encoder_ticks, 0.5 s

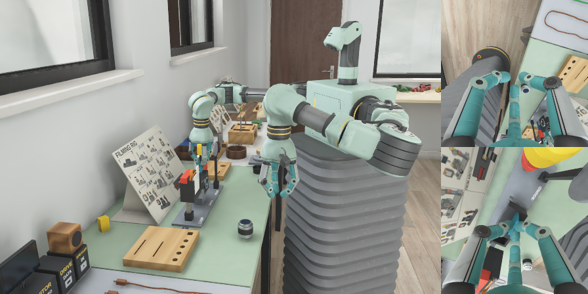R joints 89 48 -87 106 -129 113 53, 489 -251 163, 2 -2 -100, -86 52 -3, 0, tips 0 -10 147, 6 4 146, -5 4 146. L joints 94 56 -76 117 -128 131 29, 424 280 254, 1 0 -100, 97 24 0, 18, tips 0 17 146, 15 -8 146, -15 -8 146. Torso joints 430. Base. Camera 842 1113 670, -29 -91 -30, -95 31 -2
3058,2593,1056,3260,581,3328,2649,0,0,-10,147,6,4,146,-5,4,146,3115,2686,1187,3379,589,3541,2373,18,0,17,146,15,-8,146,-15,-8,146,430,0,0,2048

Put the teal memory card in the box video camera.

3032,2600,1061,3269,570,3301,2665,1,0,3,140,-9,-6,135,11,-6,135,3115,2686,1187,3379,589,3542,2373,18,0,17,146,15,-8,146,-15,-8,146,430,0,0,2048
